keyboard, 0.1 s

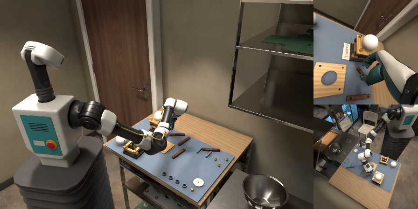R 52 871 1272, -1 100 0, -38 -1 92, 25, tips 15 27 125, 24 67 126, 7 67 126, -10 40 66, -21 39 60. Base. Camera 983, -2 48 87, 100 5 0

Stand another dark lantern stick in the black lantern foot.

> d20 f5 w8 e6
